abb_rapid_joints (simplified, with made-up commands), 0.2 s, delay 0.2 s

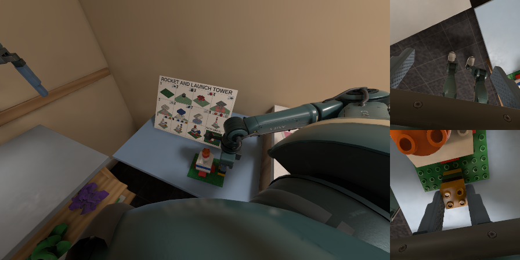R joints 60 78 -89 136 -116 76 20, 276 -283 876, 0 0 -100, 67 -74 0, 30. L joints 113 28 -94 61 -76 106 -145, 559 208 1195, 0 1 -100, 0 -100 -1, 110. Torso joints 434. Base. Head -30 46. Camera 99 -40 1364, 60 -35 -72, -50 -87 0
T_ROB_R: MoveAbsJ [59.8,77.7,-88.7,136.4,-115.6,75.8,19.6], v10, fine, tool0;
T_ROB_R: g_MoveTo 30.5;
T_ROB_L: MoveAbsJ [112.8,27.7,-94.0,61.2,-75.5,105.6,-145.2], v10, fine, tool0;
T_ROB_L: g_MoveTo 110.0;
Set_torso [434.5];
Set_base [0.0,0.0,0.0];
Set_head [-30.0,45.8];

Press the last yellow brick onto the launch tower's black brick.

T_ROB_R: MoveAbsJ [59.4,77.5,-88.9,135.8,-115.5,75.3,19.3], v20, fine, tool0;
T_ROB_R: g_MoveTo 20.1;
